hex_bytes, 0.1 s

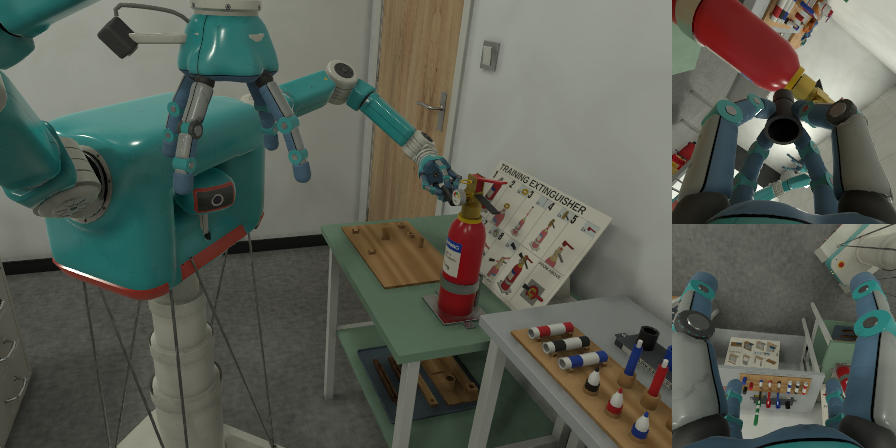R -92 145 454, 0 100 0, 39 0 92, 126, tips 0 -73 123, 72 0 123, 0 72 123, -72 0 123. L 289 425 1141, 20 23 -95, 97 -17 17, 22, tips 0 18 123, 19 0 122, 0 -17 123, -17 0 123. Base. Camera 683, 2 42 91, 100 -4 0

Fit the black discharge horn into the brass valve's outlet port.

80080080080080080000080080080080080080080080080080080080077E7F58497B273F7CBF24800800800800800800800800800800800800800800800
